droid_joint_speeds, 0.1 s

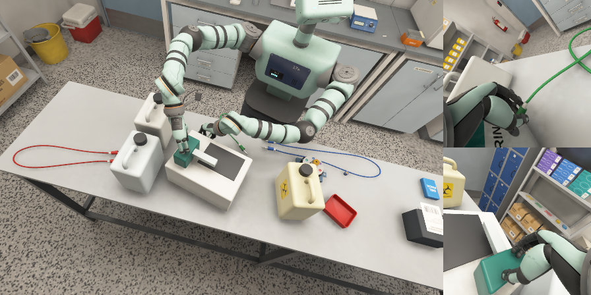R joints 105 53 -85 58 138 -66 14, 662 -162 203, -9 18 -98, 85 52 2, 32, tips 12 15 105, 20 59 105, 5 59 105. L joints 81 8 -50 63 98 -79 -16, 514 -160 53, 17 -2 -98, 12 99 0, 9, tips 14 -29 105, 21 -52 105, 4 -50 105. Torso joints 235. Base. Camera 991 81 853, -50 -18 -85, -48 87 11

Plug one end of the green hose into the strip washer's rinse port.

[0.00, -0.01, 0.00, -0.01, 0.00, 0.00, 0.00, 0.46, 0.006, 0.017, -0.003, 0.000, 0.000, 0.000, 0.000, 0.000, 0.000, -0.01, -0.01, 0.02, -0.07, 0.01, 0.01, -0.08, 1.00, -0.010, 0.040, 0.020, 0.010, -0.026, 0.004, 0.010, -0.020, 0.010, 0.000, 0.000, 0.000, 0.00]
